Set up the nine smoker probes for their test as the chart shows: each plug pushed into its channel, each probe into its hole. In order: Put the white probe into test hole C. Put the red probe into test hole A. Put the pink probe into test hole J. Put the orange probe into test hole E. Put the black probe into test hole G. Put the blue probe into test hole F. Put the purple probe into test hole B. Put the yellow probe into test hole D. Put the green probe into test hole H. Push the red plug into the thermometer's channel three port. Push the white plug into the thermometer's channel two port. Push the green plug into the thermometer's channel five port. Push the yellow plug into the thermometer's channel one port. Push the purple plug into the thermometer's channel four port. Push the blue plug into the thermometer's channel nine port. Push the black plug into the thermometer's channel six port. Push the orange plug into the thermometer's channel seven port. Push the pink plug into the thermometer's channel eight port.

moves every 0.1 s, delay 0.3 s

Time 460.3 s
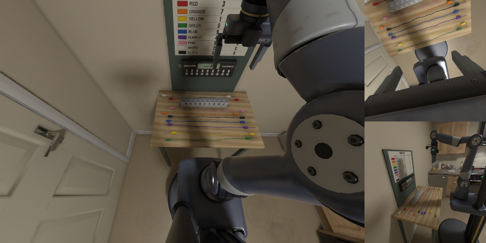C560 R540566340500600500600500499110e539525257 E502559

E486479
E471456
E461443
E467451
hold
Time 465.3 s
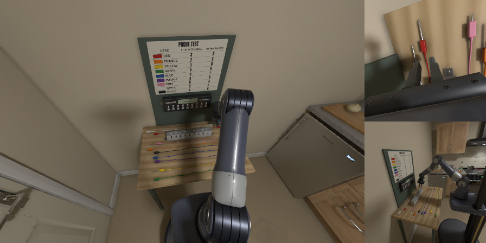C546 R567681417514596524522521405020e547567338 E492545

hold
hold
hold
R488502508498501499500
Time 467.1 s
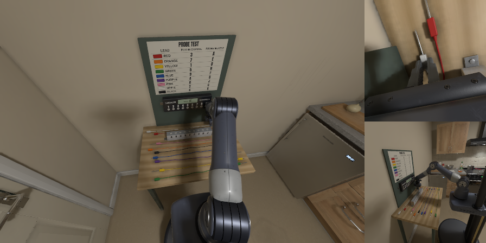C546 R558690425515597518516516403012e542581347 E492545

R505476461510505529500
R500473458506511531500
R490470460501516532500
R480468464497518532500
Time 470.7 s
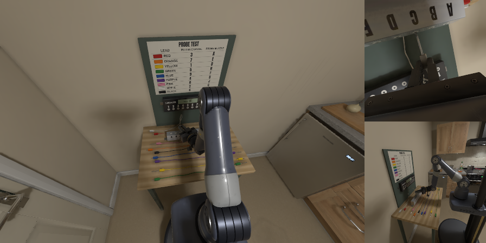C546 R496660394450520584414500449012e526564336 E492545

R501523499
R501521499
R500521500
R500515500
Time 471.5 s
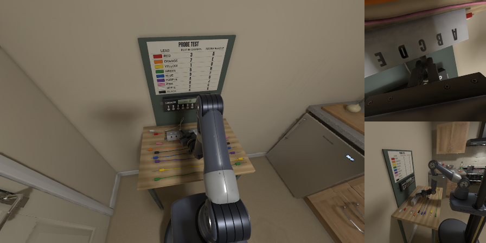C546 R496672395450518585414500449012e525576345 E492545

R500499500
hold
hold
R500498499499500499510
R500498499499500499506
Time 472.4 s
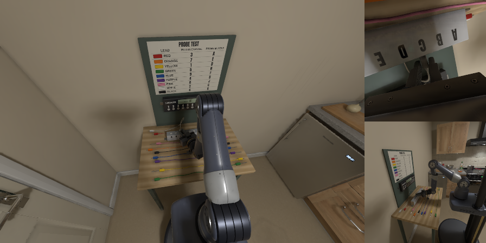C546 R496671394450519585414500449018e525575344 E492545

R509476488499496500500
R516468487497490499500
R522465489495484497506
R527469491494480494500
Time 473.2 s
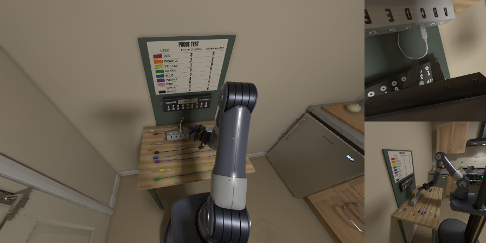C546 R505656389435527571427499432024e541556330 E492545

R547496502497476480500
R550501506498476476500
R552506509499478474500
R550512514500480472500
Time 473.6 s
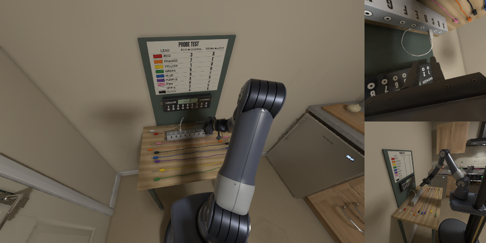C546 R523649389422548541457507410024e552550321 E492545

R548516519501482470500
R544519523501485469500
R543522527501488467500
R538525530500492466500
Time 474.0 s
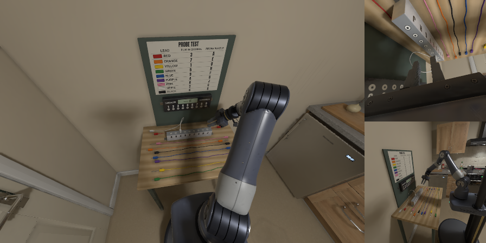C546 R543652393434573519489515402024e557553322 E492545

R534527532499496466500
R529529532499501466500
R524531532500504466500
R516532527501505472500
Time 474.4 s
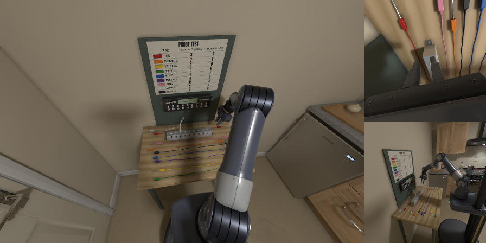C546 R561661404473596510514514402024e555560330 E492545

R510530519501505479500
R505520509501503488500
hold
hold
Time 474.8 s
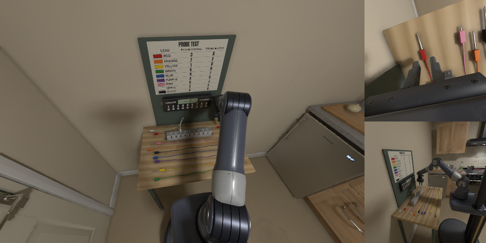C546 R573676418522597509514505401024e548572341 E492545

hold
hold
hold
R499501499
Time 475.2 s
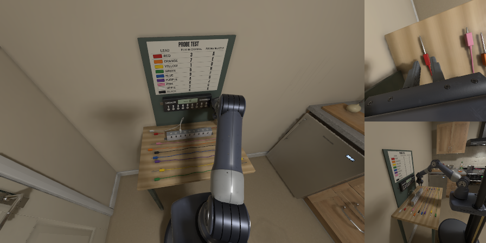C546 R574679420529595509513505401024e546576344 E492545

hold
R499500499
hold
hold
hold
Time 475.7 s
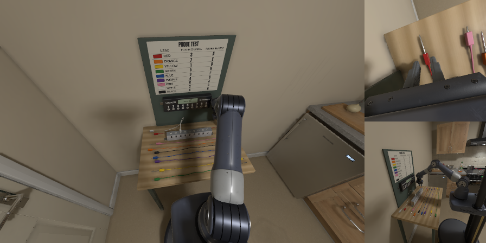C546 R574680420529595509513505401024e546577344 E492545

R501510499
R501521499500499500500
R501524500
R501518500
R500511499
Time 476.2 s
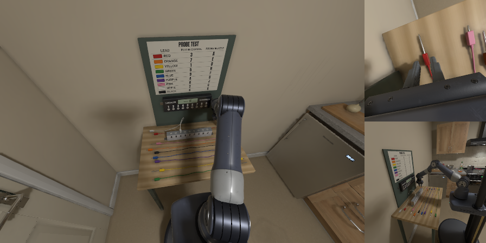C546 R574683419529595509513505401024e546577345 E492545

R500504499500500500476
R500500499
R500500499
hold
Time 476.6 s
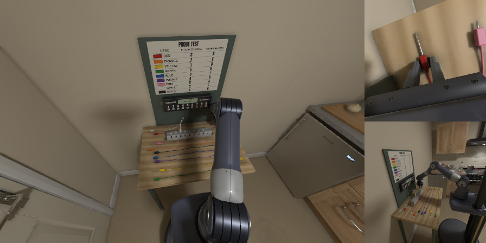C546 R574690420529595509514505401024e546582347 E492545

hold
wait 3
R496483497500500505500
R490466495499499511500
R479455492499499520500
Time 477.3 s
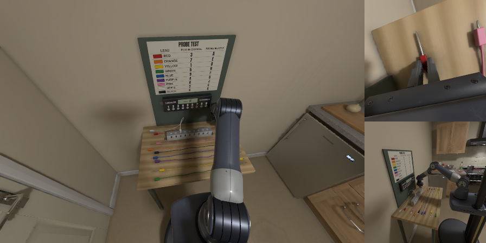C546 R574690420529595509514505401012e546583347 E492545

R467453488498500528500
R459454486498501533500
R454457485498503534500
R451460485499505534500
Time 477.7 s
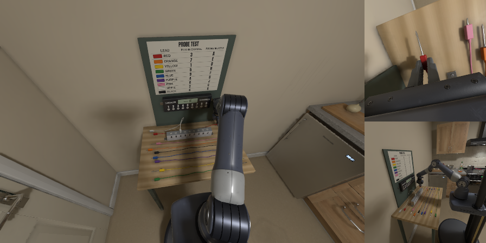C546 R569679418514599508514506401012e548574342 E492545

R450460484500506533500
R449463484501509532500
R447466484502511531500
R445469483502514529500
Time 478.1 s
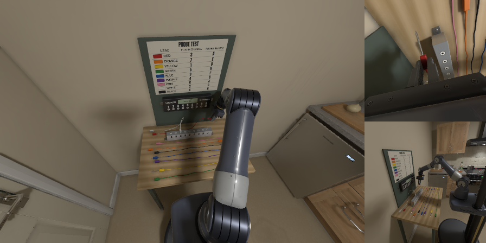C546 R550660412467594507505509401012e551565335 E492545

R443471483502516528500
R442476483503519526500
R442482484504521523500
R442488484504522519500
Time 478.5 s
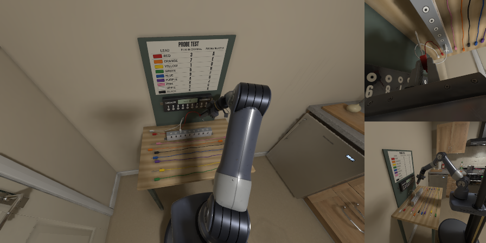C546 R527646406432571518484509402012e550556327 E492545

R446496485504523515500
R453506486503522511500
R458514487502520508500
R464526489502517506500
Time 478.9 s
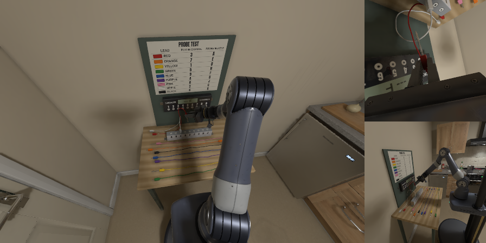C546 R503637399422544544453504412012e541547318 E492545

R471535491502515504500
R483537495502510502500
R493531498501505500500
R499517499
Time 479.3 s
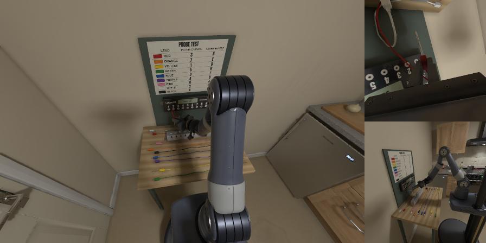C546 R484644394433533567429499429012e527547319 E492545

R501505499
hold
hold
hold
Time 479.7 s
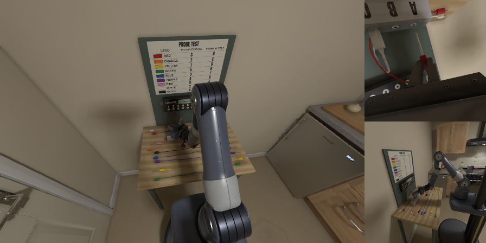C546 R479657392440531573423500437012e519556328 E492545

hold
R501498500
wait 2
R501499499
hold
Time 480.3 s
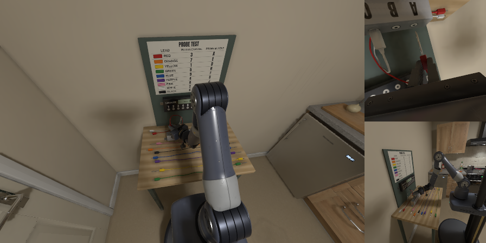C546 R479657392440532573423500437012e519556328 E492545

hold
R501501500
R501503500
R501507499
R500511499
R500508499
hold
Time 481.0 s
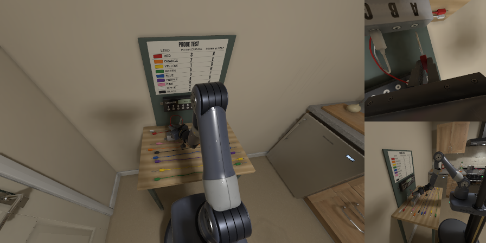C546 R479657392440532573423500437012e520556329 E492545

hold
hold
R501508499
R501518499
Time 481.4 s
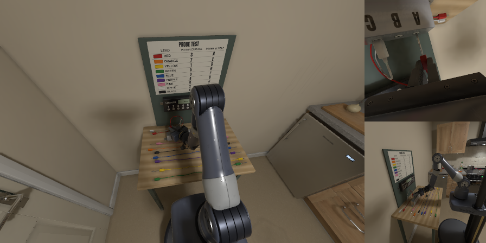C546 R479661392440531573423500437012e519559331 E492545

R501523500499500500500
R501522500
R501520499
R501519500
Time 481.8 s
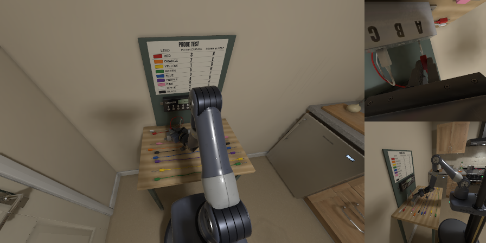C546 R479666392440531573423500437012e518562334 E492545

R501513499
R501508499
R501506499
hold
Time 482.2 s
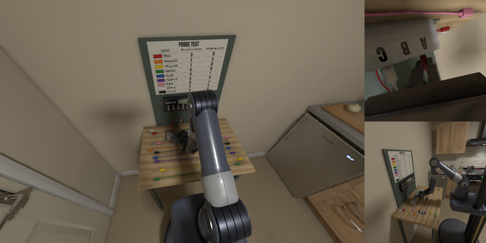C546 R479672392439531573423499436012e517569339 E492545

R501502499
R501499499
hold
hold
R501498499500500500510
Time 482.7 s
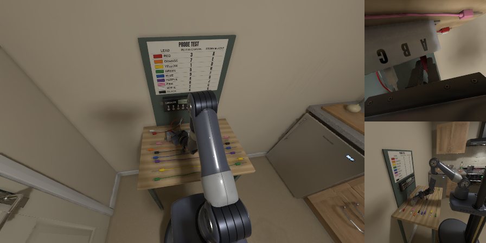C546 R479672392439531573423499436012e517569339 E492545

R501498499500500500506
hold
hold
R501498499500499499500
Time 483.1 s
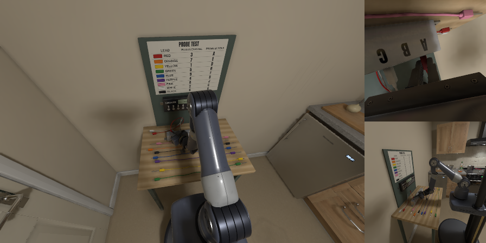C546 R479672392440532573423499437016e517569339 E492545

R505488495502496497500
R509477490504492494500
R510472488508483489500
R508474490513475485510
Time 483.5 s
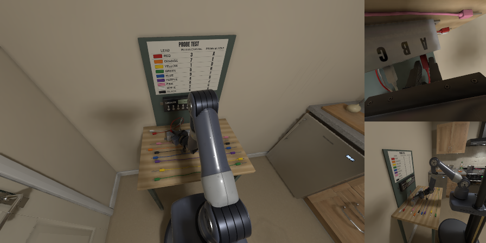C546 R479672392439532573423500436018e518568338 E492545

R505477491516473483500
R501481492517472482500
R497484493518472483500
R496487494519473484500
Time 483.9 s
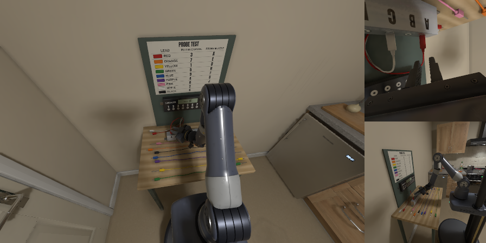C546 R483661388428534561442519421019e527559332 E492545

R494489494519473484500
R493491495520473485500
R491493495520473486500
R490495495521473487500
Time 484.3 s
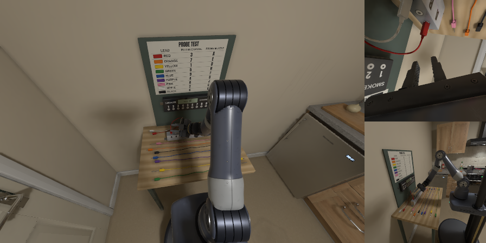C546 R482654385417540539485551415028e532553327 E492545

R489497496521473488500
R489498496522473488500
R489500496522473489500
R488501496522473490500
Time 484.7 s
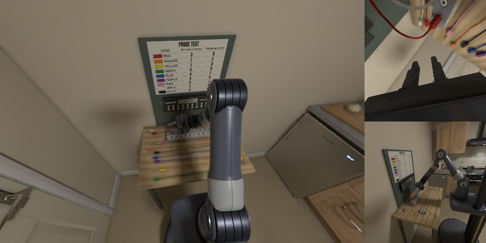C546 R477651383415551515535575443028e530551325 E492545

R488504497522472490500
R488505497522472490500
R488507497521472491500
R488508497521473491500
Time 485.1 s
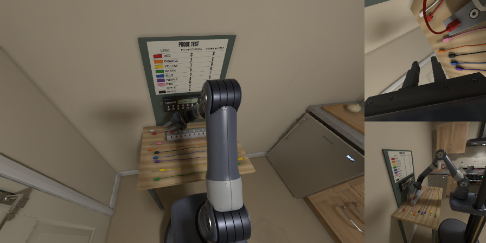C546 R472651382421562500562578490028e526552325 E492545

R488510497521472491500
R488511497521472492500
R488514497521471492500
R489516497520471491500
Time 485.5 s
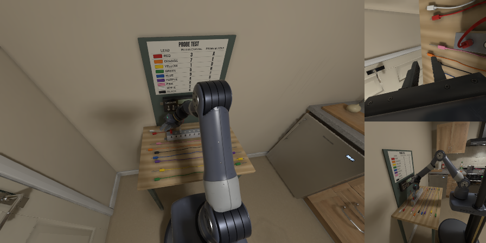C546 R466655381433574491565564542028e521553325 E492545

R489518497519471491500
R490520498519471492500
R491524498519470491500
R492526498518470491500
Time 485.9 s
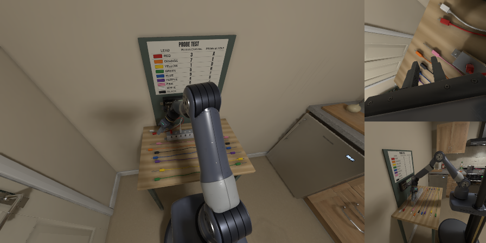C546 R461662380448585489543537582028e514555326 E492545

R493529497515474492500
R496530497512480493500
R498519498507488496500
R500505499
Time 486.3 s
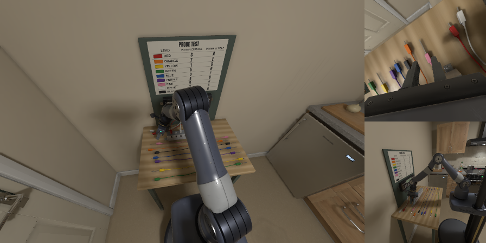C546 R457673379464593493504509600028e506559327 E492545

hold
hold
R503510499500501500500
R504521498
R503523498500501500500
